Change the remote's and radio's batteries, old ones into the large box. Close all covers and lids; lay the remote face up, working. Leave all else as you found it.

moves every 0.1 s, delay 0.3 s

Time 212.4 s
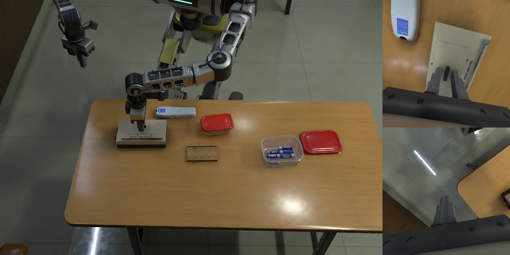C550 R392770556500600500588500453000e369726623 L450794498500600499498499400022e521735514

L543496481501499515523
L544500481501499516500e568506499
L545503481501500515500
L546505481501500515500
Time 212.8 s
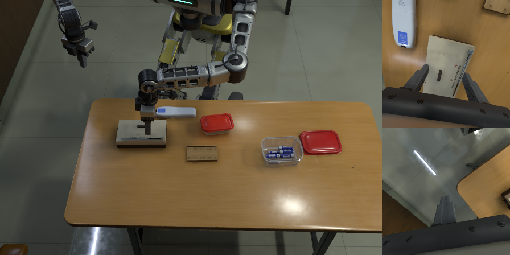C550 R392770556500600500589500453000e369726623 L459788494488599499499499400074e536734510

L545507480500500515500
L545506480500500515500
L545506481501500516500
L543506482501499516500
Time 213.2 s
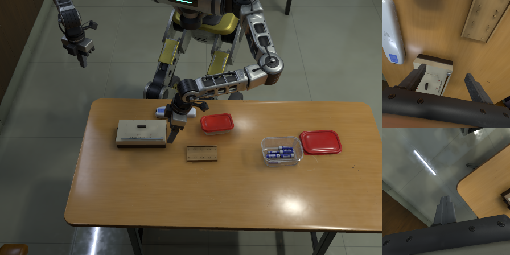C550 R392770556500600500589500453000e369726623 L479789486466594500500500400085e565738513

L535504485500499514500
L524502489500500511500
L512501494500500506500
hold
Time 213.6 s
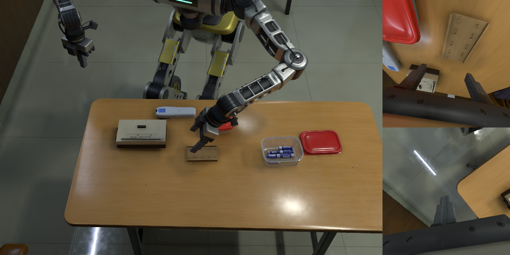C550 R392770556500600500589500453000e369726623 L499791477445583500500500400085e585741522

L500500500
L500500500500500500500
hold
L500501500
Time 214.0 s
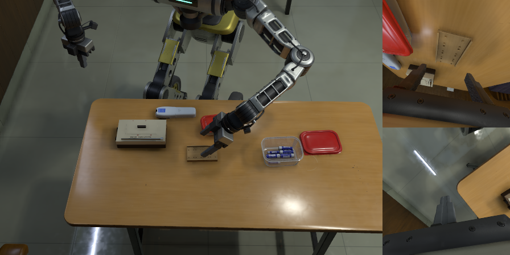C550 R392770556500600500589500453000e369726623 L505792474436577499500500400085e590742526

L500506500
L500512501
L500518501500500501500
L500522500e497504499
L500520500e497504499
L500515499
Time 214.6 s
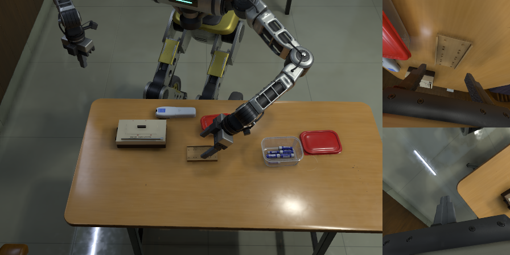C550 R392770556500600500589500453000e369726623 L505795475436577499500500400085e590743526

L500510500
L500506500
hold
hold
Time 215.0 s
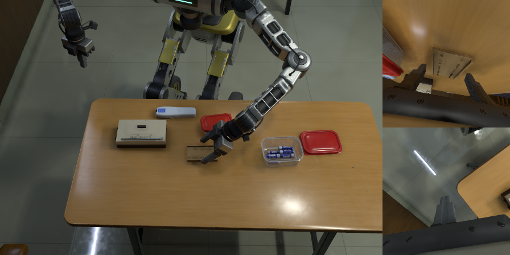C550 R392770556500600500589500453000e369726623 L505803474435576499500500400085e589746526

L500500500500500500478
hold
hold
hold
